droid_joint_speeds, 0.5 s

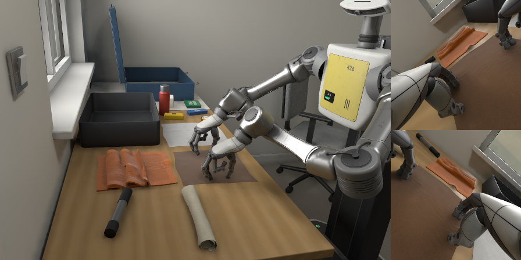R joints 41 36 -55 118 21 -90 70, 610 -106 16, 0 0 -100, 100 2 0, 44, tips 14 21 134, 25 81 135, 6 81 135, -11 43 72. L joints 51 42 -67 117 26 -83 79, 615 93 16, 0 0 -100, -100 7 0, 45, tips 14 -20 134, 26 -81 135, 7 -82 135, -11 -44 71. Torso joints 642. Base. Camera 953 1004 551, -24 -90 -36, -97 24 5

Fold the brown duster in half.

[0.00, 0.00, 0.00, 0.00, 0.00, 0.00, 0.00, 0.50, 0.000, 0.002, -0.001, 0.001, -0.003, 0.000, 0.002, 0.000, 0.001, 0.000, 0.000, 0.000, 0.00, 0.00, 0.00, 0.00, 0.00, 0.00, 0.00, 0.55, 0.000, 0.000, 0.000, 0.000, 0.000, 0.000, -0.003, 0.001, 0.001, 0.000, 0.000, 0.000, 0.000, 0.000, 0.000, 0.000]
